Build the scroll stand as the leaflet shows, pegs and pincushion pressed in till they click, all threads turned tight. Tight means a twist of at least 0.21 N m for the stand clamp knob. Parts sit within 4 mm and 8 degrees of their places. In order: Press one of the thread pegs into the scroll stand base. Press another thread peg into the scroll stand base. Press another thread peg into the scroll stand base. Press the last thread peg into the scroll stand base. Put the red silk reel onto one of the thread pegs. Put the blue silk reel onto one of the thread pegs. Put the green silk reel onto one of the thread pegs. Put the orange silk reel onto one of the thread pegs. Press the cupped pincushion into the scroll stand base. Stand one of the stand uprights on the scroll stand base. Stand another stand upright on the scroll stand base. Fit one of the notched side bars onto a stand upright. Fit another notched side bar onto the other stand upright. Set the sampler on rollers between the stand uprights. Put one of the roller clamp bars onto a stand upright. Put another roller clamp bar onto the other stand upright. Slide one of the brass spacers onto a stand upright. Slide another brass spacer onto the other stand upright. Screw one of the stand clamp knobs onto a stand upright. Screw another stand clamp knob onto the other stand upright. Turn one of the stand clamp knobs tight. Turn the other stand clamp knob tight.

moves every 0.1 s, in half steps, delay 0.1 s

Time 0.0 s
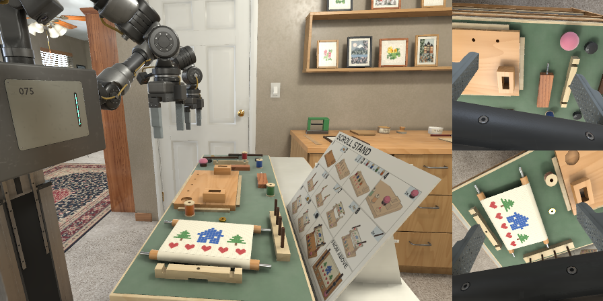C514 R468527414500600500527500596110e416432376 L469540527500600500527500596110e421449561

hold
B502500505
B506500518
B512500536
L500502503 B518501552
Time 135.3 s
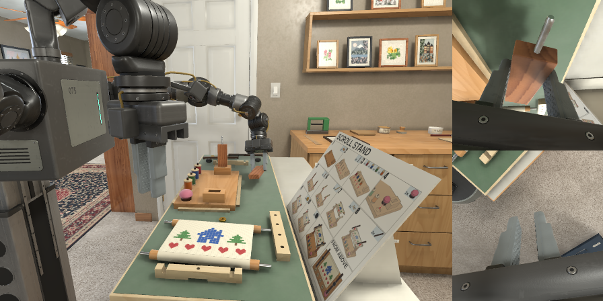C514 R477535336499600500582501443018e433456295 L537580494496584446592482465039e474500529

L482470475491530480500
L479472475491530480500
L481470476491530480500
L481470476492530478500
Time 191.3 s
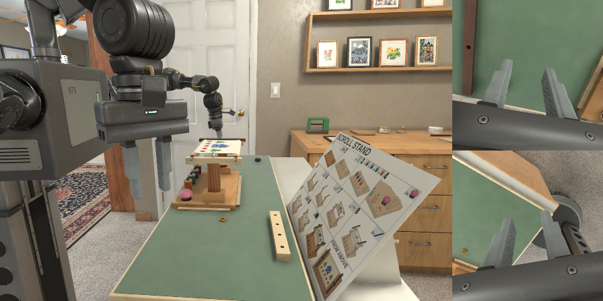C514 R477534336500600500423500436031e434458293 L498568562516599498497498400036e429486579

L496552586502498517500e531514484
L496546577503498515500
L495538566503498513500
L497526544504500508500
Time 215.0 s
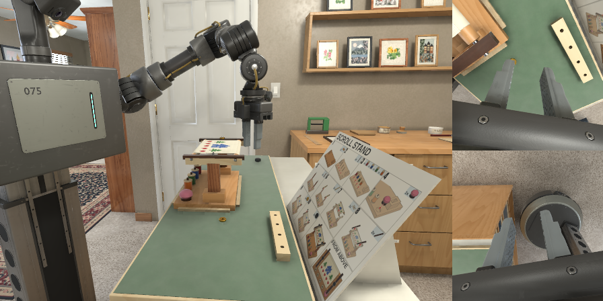C514 R409534294500600500401500488031e350458281 L523540428500600500561500421032e501457485

R504500501
hold
hold
hold
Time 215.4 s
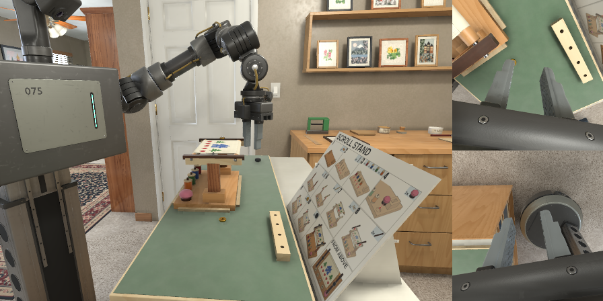C514 R410534294500600500401500488031e350458281 L523540429500600500561500421032e501457485

hold
hold
L494508498500504500500
L485518493500508500500
L472538487500516500500
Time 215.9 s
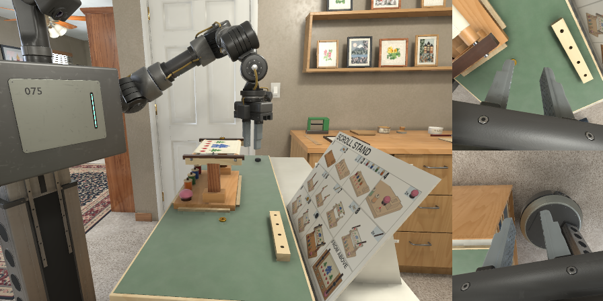C514 R410534294500600500401500488031e351458281 L523540429500600500561500420032e501457485

L461554481500524500500
L454566477500530500500
L451570475500534500500
L446572474500534500500
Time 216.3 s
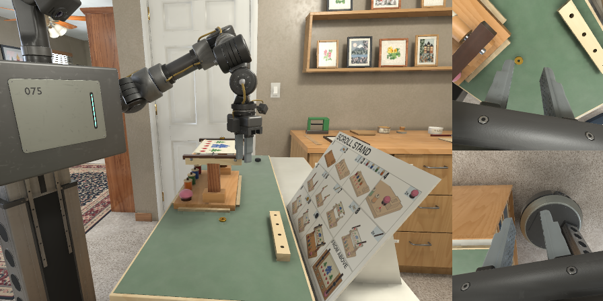C514 R410534294500600500401500488031e351458282 L515551425500600500548500412032e504462482

L448574475500534500500e515534463
L454578477499530502500e515538463
L464580481499524502503e515546463
L475588487500516500500e518558469
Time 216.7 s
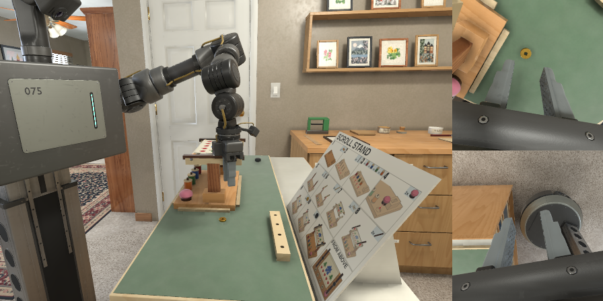C514 R410534294500600500401500488031e351458282 L505566420500600501525501403032e507469475

L485588493498508499500e516560474
L493556499
L497520500
L499500502500500500500
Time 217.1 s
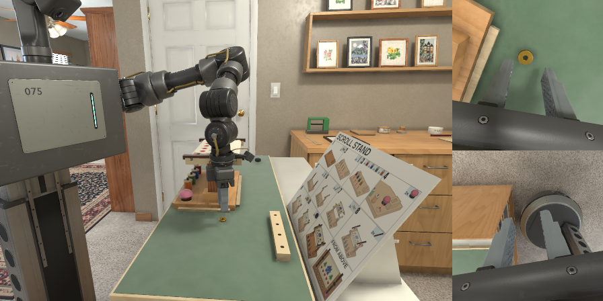C514 R410535294500600500401500488031e351458282 L501583418500600500518500402035e510480469

hold
hold
hold
hold
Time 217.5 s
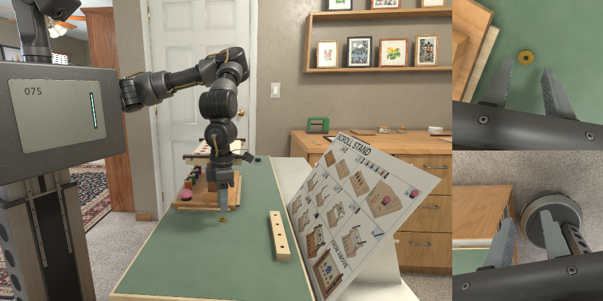C514 R410534294500600500401500488031e351458282 L501583418500600500518500402035e510480469

hold
L499514502
L499530504
L499542504499502502500
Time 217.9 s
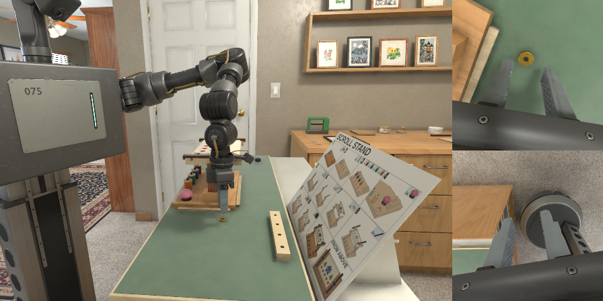C514 R410534294500600500401500488031e351458282 L501584418500600500518500402035e510481469

L500542503
L500534500
L498522499
hold
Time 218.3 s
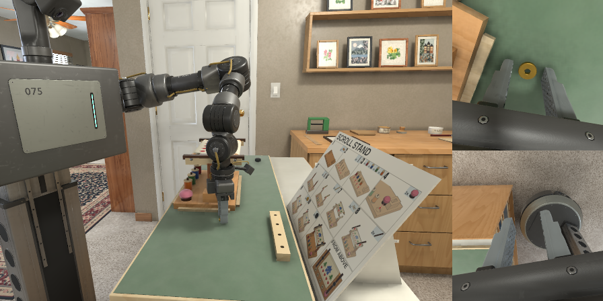C514 R410534294500600500401500488031e351458282 L501592419499600500517500401035e511487468

L500502500
hold
L499500502500500500465
L499500502
L500500500
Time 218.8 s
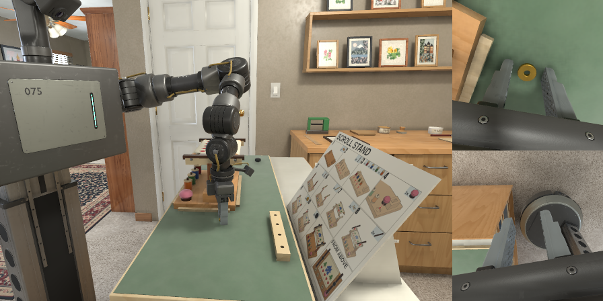C514 R410534294500600500401500488031e351458282 L501593419499600500517500401035e512488468

hold
hold
hold
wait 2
L499462504500496500500
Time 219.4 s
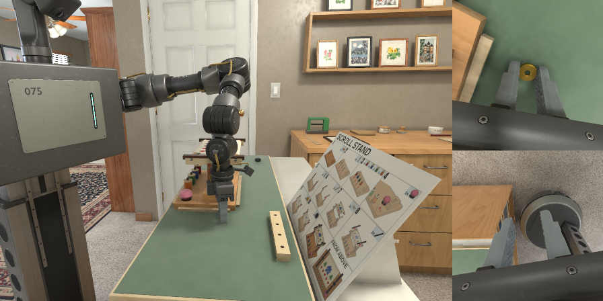C514 R410534294500600500401500488031e351458282 L501593419499600500517500401020e512488468

L498424509500490500500e491440524
L494400516500484500500e485422534
L489394525500478500500
L490392531500474500500
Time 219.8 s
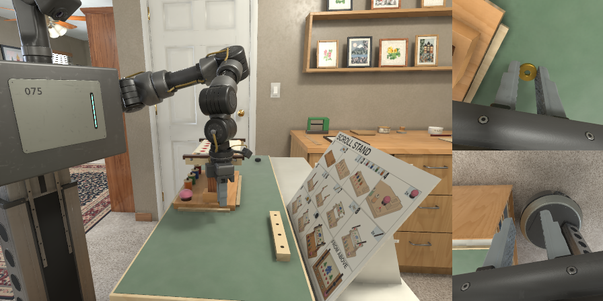C514 R410535294500600500401500488031e351458282 L500577421500600499525499403020e510478472

L493390530502472501500
L493394530502472501500
L491398529502472501500e467432546
L489410532502472501500e466440544
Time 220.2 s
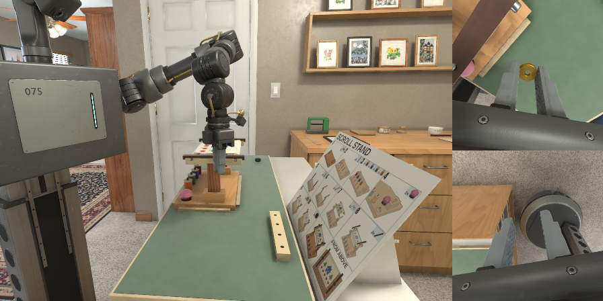C514 R410534294500600500401500488031e351458282 L499555427500600499544499410020e505464484

L489426535502468501500
L488448537502466501500
L489462538500464500500
L489478538500466500500
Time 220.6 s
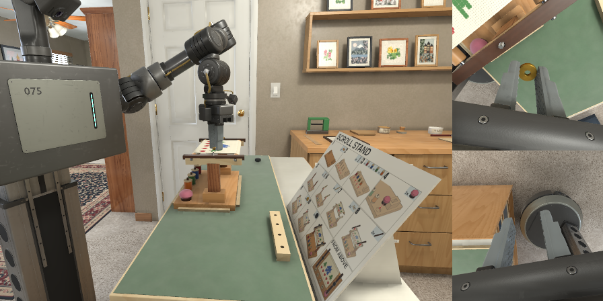C514 R410534294500600500401500488031e351458281 L496541435500600500563500423020e499455493

L489488535500468500500
L491492529502474501500
L494494523502478501500
L496496515500484500500
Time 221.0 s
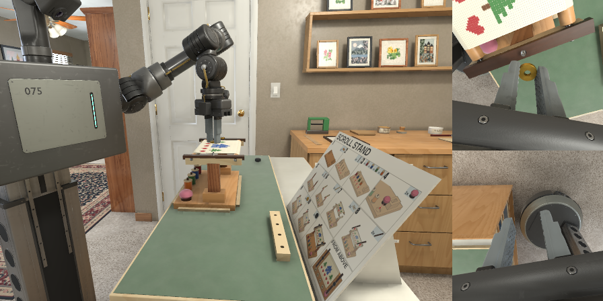C514 R410534294500600500401500488031e351458281 L494538442500600500578500438020e496454501

L498498509500492500500
L499498504
hold
hold
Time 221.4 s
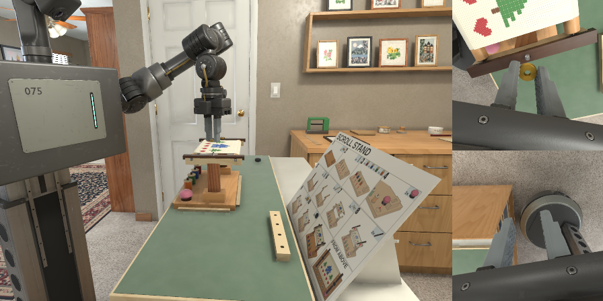C514 R410534294500600500401500488031e351458281 L494538443500600500582500442020e496454504

hold
L500500500500498500500
hold
L500500500500500500500
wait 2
L500512500
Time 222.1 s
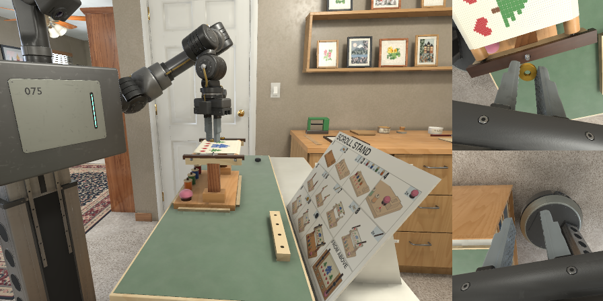C514 R410534294500600500401500488031e351458281 L494538443500600500582500443020e496454504

L500524500
L499530502
L499528502e507508495
L500526500
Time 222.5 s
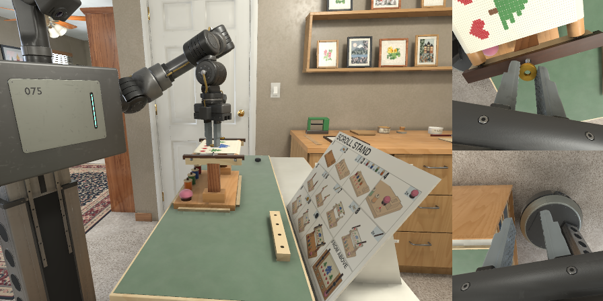C514 R410534294500600500401500488031e351458282 L494543443500600500582500443020e497456503

L500520500
L500516500
L500514500
L500510500
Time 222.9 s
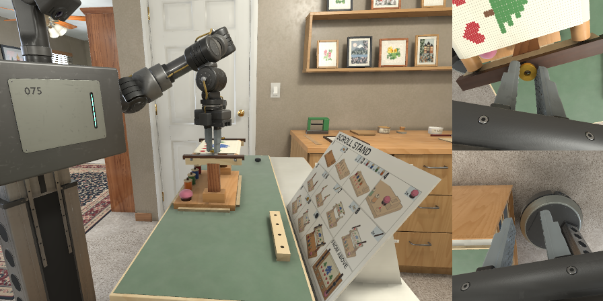C514 R410534294500600500401500488031e351458281 L494547443500600500582500443020e499458502

hold
hold
hold
L500502500
L500504500
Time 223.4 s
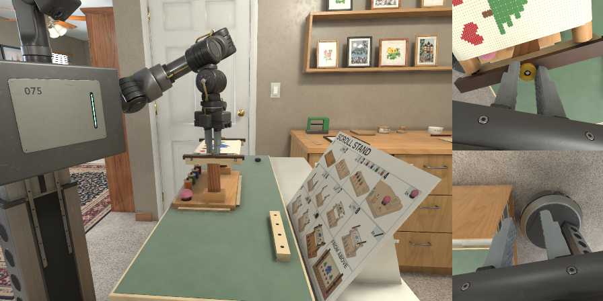C514 R410534294500600500401500488031e351458281 L494548443500600500582500443020e499459502

L500506500
L500506500
hold
hold
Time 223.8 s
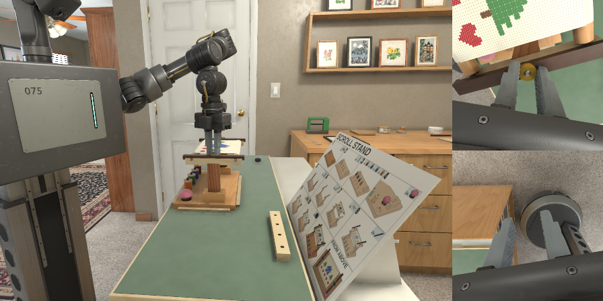C514 R410534294500600500401500488031e351458281 L494549443500600500582500443020e500459501

hold
L499500502500500500512
hold
L500500500
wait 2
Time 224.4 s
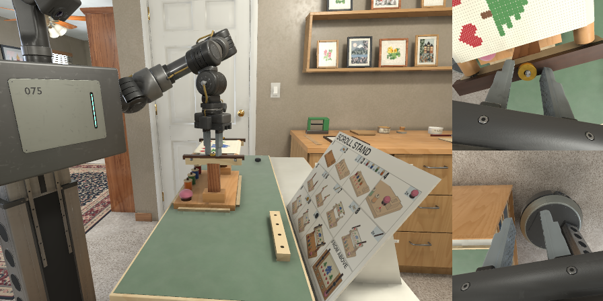C514 R410534294500600500401500488031e351458281 L494549443500600500582500443032e500460501

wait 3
L500482500
L500466500
L500456500
L499460502
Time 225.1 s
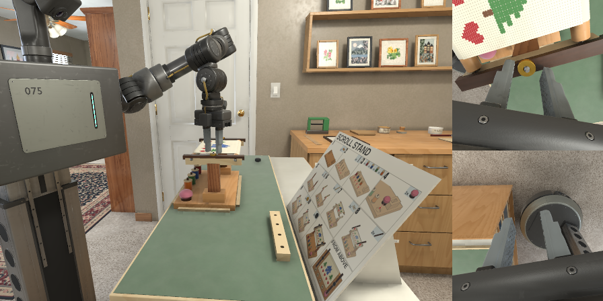C514 R410534294500600500401500488031e351458281 L494546443500600500582500443032e499458502

L500474500
L500490500
hold
hold
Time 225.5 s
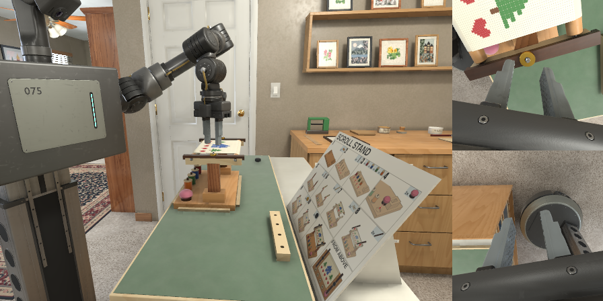C514 R410534294500600500401500488031e351458281 L494540443500600500582500443032e497455503

hold
B500500503
B500500513
B500500527
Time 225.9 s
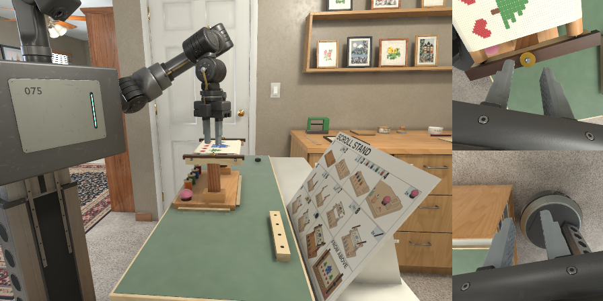C514 R411534294500600500401500487031e351458281 L494540444500600500582500443032e496455503

R503500503 B500500541
L501502506 B500500553
R503498503 B500500563
R502498501 B500500570
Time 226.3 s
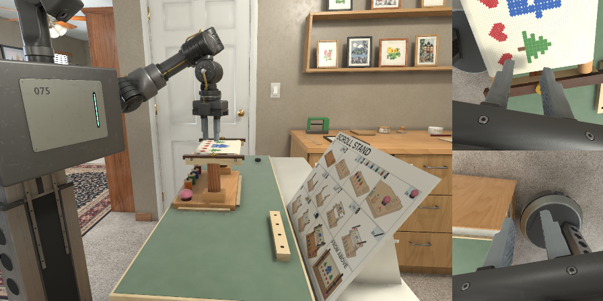C514 R429535301500600500403500474031e368458280 L491540460500600500589500454032e487455517

B500500574
R500500503 B500500574
B500500574
B500500568
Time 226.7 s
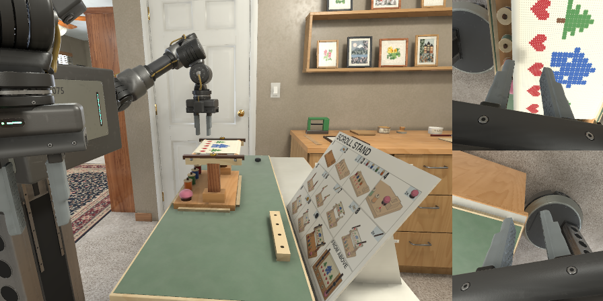C514 R456535317500600500411500454031e401458283 L481540486500600500597500475032e466455540

B500500561
B500500551
R498500496 B500500539
B500500525
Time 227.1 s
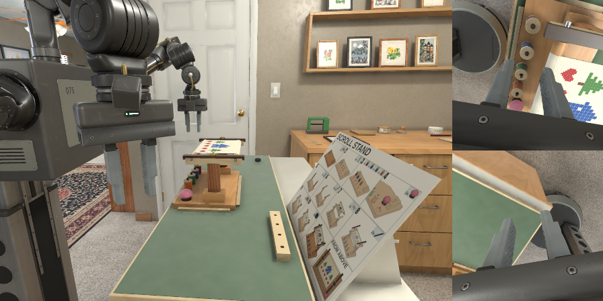C514 R474534333500600500421500439031e427458291 L470540504500600500600500492032e444455556

R498500496 B500500511
R498500496 L503498497
hold
hold
